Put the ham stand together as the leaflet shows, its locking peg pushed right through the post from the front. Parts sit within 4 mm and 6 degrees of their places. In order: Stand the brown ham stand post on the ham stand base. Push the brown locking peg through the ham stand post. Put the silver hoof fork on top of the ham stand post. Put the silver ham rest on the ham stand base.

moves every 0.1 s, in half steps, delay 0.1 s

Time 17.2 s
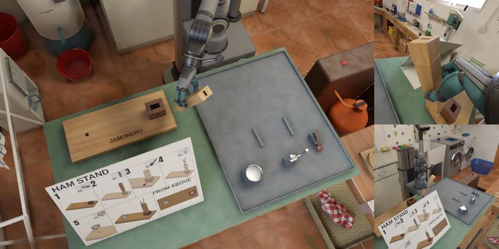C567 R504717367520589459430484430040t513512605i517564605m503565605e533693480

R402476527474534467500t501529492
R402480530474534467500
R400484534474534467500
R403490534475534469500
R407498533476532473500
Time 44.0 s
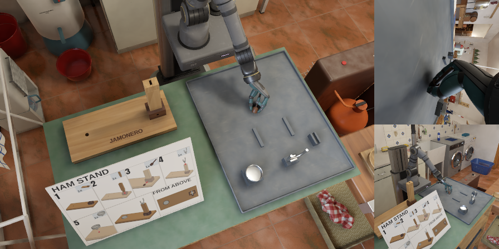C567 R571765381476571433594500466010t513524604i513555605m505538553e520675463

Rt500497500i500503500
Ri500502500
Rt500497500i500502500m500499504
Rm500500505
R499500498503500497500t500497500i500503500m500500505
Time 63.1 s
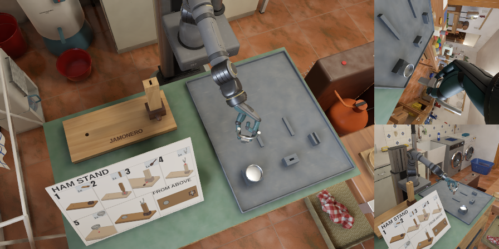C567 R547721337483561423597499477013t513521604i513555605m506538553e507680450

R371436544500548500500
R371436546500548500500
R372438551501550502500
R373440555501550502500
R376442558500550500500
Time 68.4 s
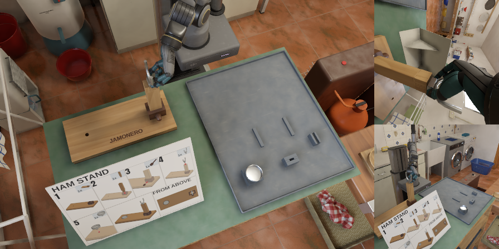C567 R475703377427562472534497406017t511519604i512559606m506538553e520674489

R502500499t501496500i500506499m500498506
Ri500504499m500499507
Ri500501500m499500505
R502498499m499500504
R515492505
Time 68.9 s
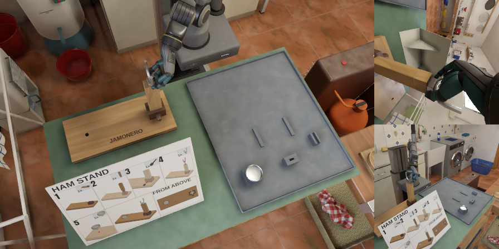C567 R476703377427562472534497406023t512515604i512564605m505536560e520674489

R533486508m500500502
R551480504500498500500
R562478491500494500500
R568488462502490496500
R574504430502484493500
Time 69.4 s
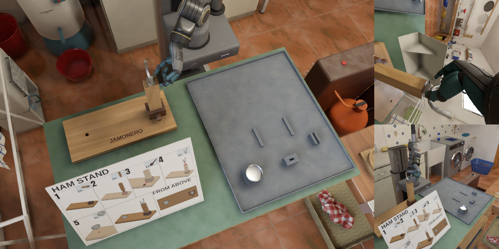C567 R483700377427562470536497407023t512514604i512564606m505536562e522674491

R580522406505478490500
R587536393506474489500
R594544392506470489500
R600550392506470489500
R606554397506470489500
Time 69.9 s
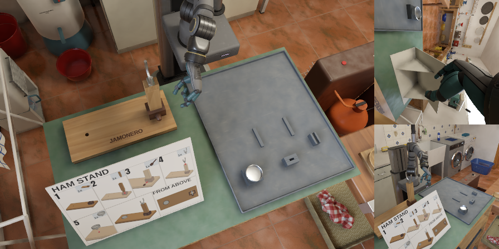C567 R499705359436567463549498413023t512514604i512564606m505536562e516673478

R610558401506470489500
R614562409506470489500
R616566414506470492500
R622568423506470492500
R624570429508470493500
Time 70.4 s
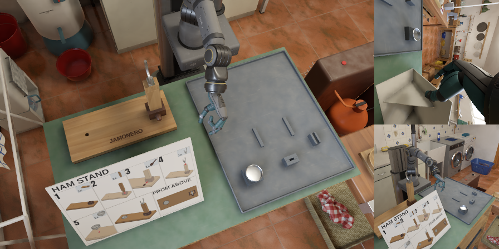C567 R523718339449573455566499425023t512514604i512564606m505536562e507678454

R626572438509470492500e501556401
R629574444509472492500
R630576451509472492500
R629576456508472493500
R627576463508474493500
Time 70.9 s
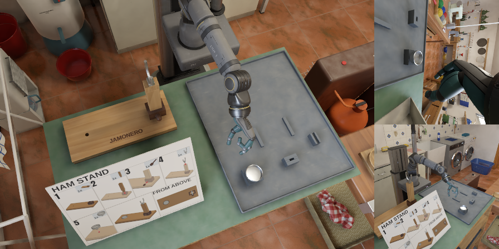C567 R545730329460578452577500436023t512514604i512564606m505536562e508687439

R621572471506476495500
R601560481506480495500
R576546490505484496500
R546526495
hold
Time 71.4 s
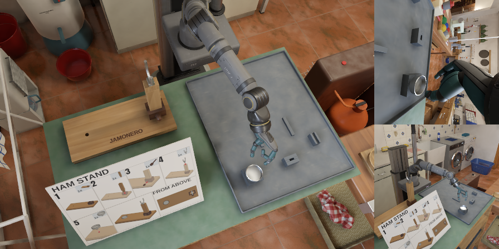C567 R565743324470581450585500448023t512514604i512564606m505536562e516699427

R509504498
hold
hold
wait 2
Rt500498501i501503501m500500504
Rt500490501i501511501m499504519
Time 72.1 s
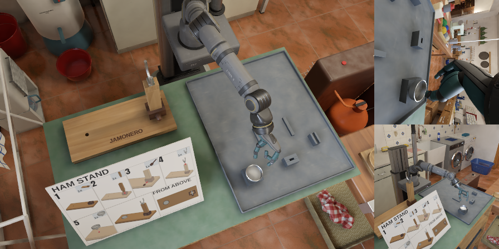C567 R567744324471582450586500449023t512514604i512565606m505536562e517701426

Rt500481500i501516500m498524537
Rt501478498i504520498m499544537
Ri504515498m499545524
Rm500531508
Rm500517500
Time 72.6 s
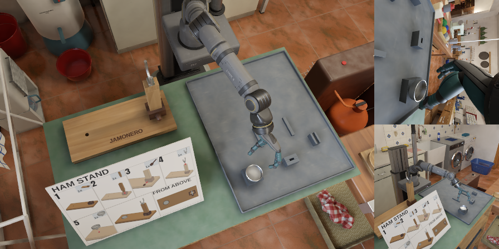C567 R567744324471582450586500449080t513491603i517588604m503581606e517701426

Rm500508500
hold
Rm500502500
hold
Rt500501501i500499500
R493514492t500506502i500495501m500495500
R487536479i500496500
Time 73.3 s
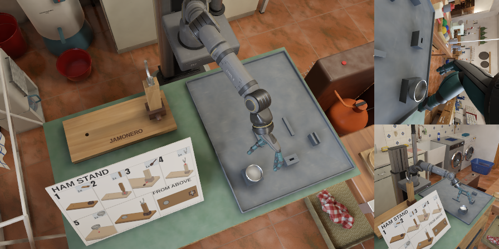C567 R567744324471582450586500449080t513490603i517587605m503590605e517701426

R481552469t500505501m500495500
R480556467501500502500t500504501i501504499m500501500
R482550470t500510501i501500500m500498500
R483540475t499500500i500503499
R487530479500500500500t500505501i500501500m500496500
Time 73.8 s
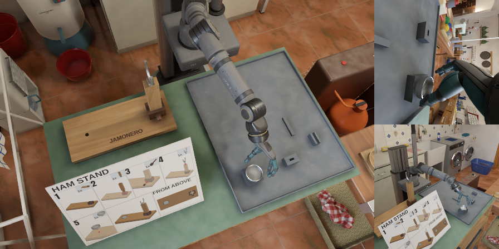C567 R565752319471582451586500449073t513498605i518581607m504585605e517706422

R490522485t500495499i500505498m500499500
Rt500501500m500499500
R496508495t500509500i500498500m500497500
Rt500519500i500492501m500493500
Rt500495499i500505499m500501500
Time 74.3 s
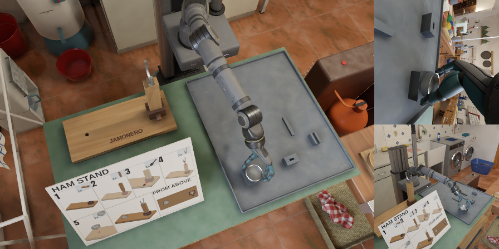C567 R563756317471582451586500449068t513501606i518580607m504582605e517710421

Rt500489499i500507498
Rt500486498i500509497
Rt500495499m500499500
Rt500503500i500502499m500495500
R499500498t500505500i500502499
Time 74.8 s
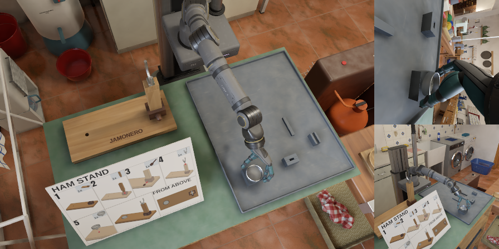C567 R563757316471582451586500449074t513495604i517581607m504582605e518710420

Rt500505500i500502499m500495500
R499502498t500504500m500495500
Rt500504500m500495500
R500500500t500504500i500505498m500495500
Rt500504500i501508498m500495500
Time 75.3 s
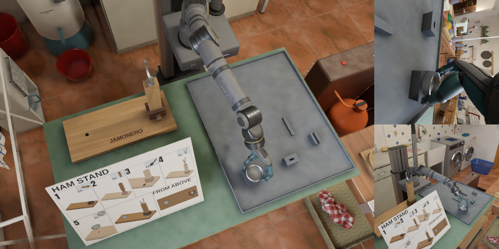C567 R563757316471582451586500449061t513502605i517579607m504574605e518711420

Rt500504500m500498500
Rt500504500m500501500
Ri499500500m500499500
Rt500509500i499494501m500496499
Rt500514499i499490502m500493499
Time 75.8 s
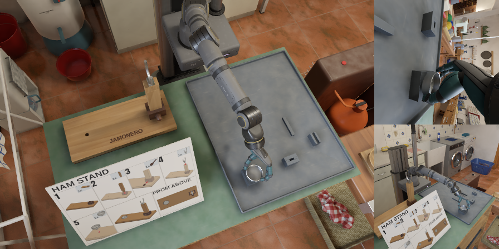C567 R563757316470582451586500449061t513506605i518586605m504573605e518711420

Ri500492502
Rt500514499i500494501m500491499
hold
Ri500497500
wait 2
R499472498
